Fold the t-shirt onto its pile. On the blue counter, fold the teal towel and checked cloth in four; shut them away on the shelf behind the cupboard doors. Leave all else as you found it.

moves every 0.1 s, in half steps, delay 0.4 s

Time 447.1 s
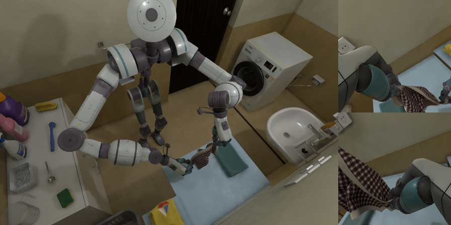C555 R557765347576550542548500413000t519552653i531563655m506563655e392710352 L581705355499600500452500588000t520449654i530435655m505438655e627707460

Rt500496500i500502500m500505500
Ri500499500
hold
hold
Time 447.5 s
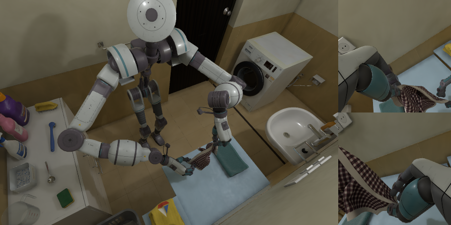C555 R557765347576550542548500413024t522536653i530582655m506579654e392710352 L581705355499600500452500588000t520449654i530435655m505438655e627707460

hold
hold
R494500496
R486500492
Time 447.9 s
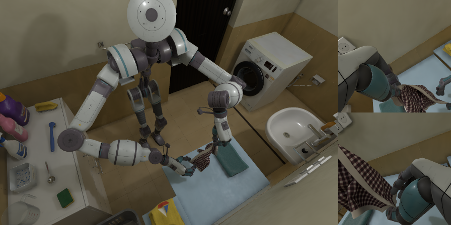C555 R557765347576550542548500413032t522532653i530584655m506584654e392710352 L581705355499600500452500588000t520449654i530435655m505438655e627707460

R475504486
R468508482500502500500
R468520482
R474534487
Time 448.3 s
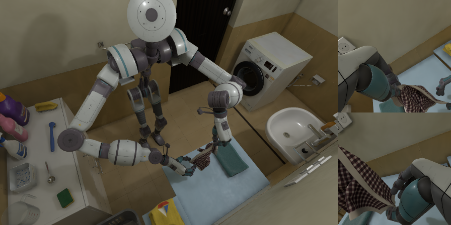C555 R557765346576550542549500413032t522532653i530584654m506584654e392710353 L581705355499600500452500588000t520449654i530435655m505438655e627707460

R482542492
R487546494
R492538495
R492528497
